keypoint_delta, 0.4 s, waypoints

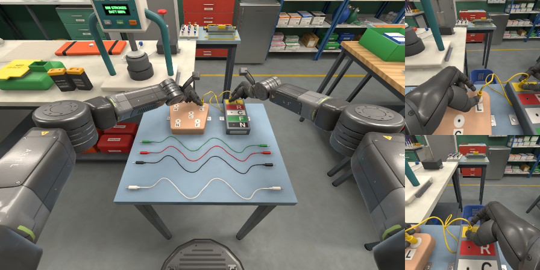R 137 494 646, -57 81 17, 27 -1 96, 3, tips 15 33 124, 16 58 126, 6 45 63, -10 42 56, -22 42 51. L -16 492 619, 56 81 17, 25 2 -97, 5, tips 14 -32 124, 16 -61 126, 6 -43 74, -10 -40 65, -21 -39 58. Base. Head 0 49. Camera 557, 0 76 65, 100 0 0

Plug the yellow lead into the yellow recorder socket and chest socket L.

R500500500497501491502501509t500495500i499508500m500499507r500499506l501498505 L508492495503501493499500506t501504500i499495499m500500500r500500502l500500500 B500500500 E499500
